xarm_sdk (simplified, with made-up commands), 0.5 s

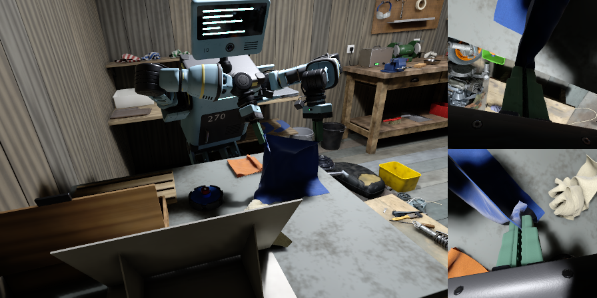R 556 -60 196, 52 9 -85, 67 -66 34, 2. L 589 162 166, 25 -3 -97, -96 10 -25, 3. Base. Camera 1285 -496 558, -84 34 -42, 40 91 -7
right.set_servo_cartesian([556.4, -60.3, 196.2, 158.1, -24.2, 54.6])
right.set_gripper_position(16)
left.set_servo_cartesian([589.2, 162.1, 166.4, -165.3, -0.1, -95.8])
left.set_gripper_position(20)
base.move(0.0, 0.0, 0.0)

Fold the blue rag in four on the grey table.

right.set_servo_cartesian([498.4, -56.7, 155.2, 157.7, -24.6, 54.8])
right.set_gripper_position(37)
left.set_servo_cartesian([533.4, 166.1, 126.5, -176.3, 0.1, -95.8])
left.set_gripper_position(41)
